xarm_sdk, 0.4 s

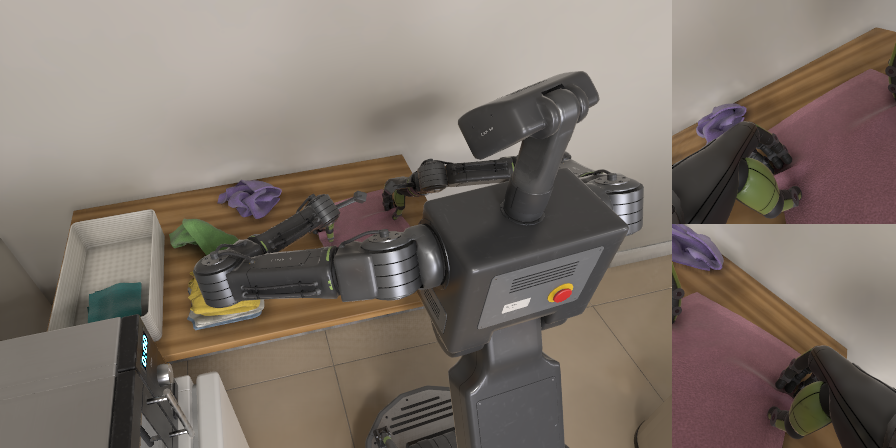R 473 30 918, 2 15 -99, 99 10 4, 25, tips 15 24 124, 21 62 125, 4 65 125, -12 60 122, -28 66 110. L 454 226 918, 5 -15 -99, -99 -10 -4, 31, tips 16 -19 124, 21 -64 125, 4 -66 125, -12 -62 122, -28 -62 109. Base. Camera -444 442 1863, 68 -19 -71, -29 -96 -3
right.set_servo_cartesian([473.4, 29.7, 917.5, 177.9, -8.5, 96.1])
right.set_gripper_position(221)
right.move_thumb(15.4, 23.9, 124.3)
right.move_index(20.7, 62.3, 125.5)
right.move_middle(4.1, 65.4, 124.9)
right.move_ring(-12.5, 60.4, 121.8)
right.move_little(-27.8, 66.2, 109.5)
left.set_servo_cartesian([454.2, 226.4, 917.7, -177.9, -8.8, -84.7])
left.set_gripper_position(271)
left.move_thumb(15.6, -19.3, 124.2)
left.move_index(21.0, -64.0, 125.1)
left.move_middle(4.4, -65.9, 124.8)
left.move_ring(-12.4, -62.3, 121.7)
left.move_little(-27.8, -62.4, 108.9)
base.move(0.0, 0.0, 0.0)

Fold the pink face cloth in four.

right.set_servo_cartesian([472.6, 29.5, 915.0, 178.1, -8.5, 96.1])
right.set_gripper_position(91)
right.move_thumb(14.6, 32.1, 124.5)
right.move_index(20.7, 54.2, 125.5)
right.move_middle(4.1, 59.0, 125.7)
right.move_ring(-12.5, 50.6, 121.9)
right.move_little(-27.9, 56.1, 109.5)
left.set_servo_cartesian([453.5, 226.7, 915.5, -178.0, -8.8, -84.8])
left.set_gripper_position(226)
left.move_thumb(15.3, -18.4, 124.3)
left.move_index(21.0, -57.5, 125.1)
left.move_middle(4.5, -59.5, 124.8)
left.move_ring(-12.5, -54.2, 121.7)
left.move_little(-27.9, -54.6, 108.9)
base.move(-0.1, 0.0, 0.0)
